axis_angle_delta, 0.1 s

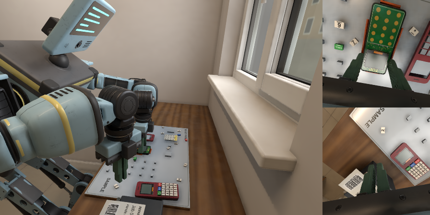R 478 -289 114, 0 0 -100, 52 86 0, 6. L 481 -9 35, 0 0 -100, 2 100 0, 51. Base. Camera 613 -682 460, -8 94 -34, 99 10 4

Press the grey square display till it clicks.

right position: 0.0 0.0 0.0; gripper: 0.8
left position: 0.0 0.0 0.4; rotation: 0.70 0.63 0.34 0.1
base: 0.0 0.0 0.0
